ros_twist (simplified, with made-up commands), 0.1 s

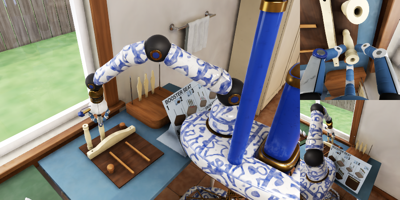R 567 295 140, 16 -7 -99, 83 -53 17, 23, tips 0 -18 147, 18 10 147, -18 10 147. Base. Camera -248 779 867, 58 -60 -55, -73 -68 -3

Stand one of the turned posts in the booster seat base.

twist: {linear: {x: 0.000, y: 0.000, z: 0.000}, angular: {x: 0.00, y: 0.00, z: 0.00}}
gripper: {position: 0.007}
thumb: {thumb_x: 0.000, thumb_y: 0.045, thumb_z: -0.018}
index: {index_x: -0.052, index_y: -0.031, index_z: -0.027}
middle: {middle_x: 0.054, middle_y: -0.032, middle_z: -0.027}
cmd_vel: {linear: {x: 0.000, y: 0.000}, angular: {z: 0.00}}
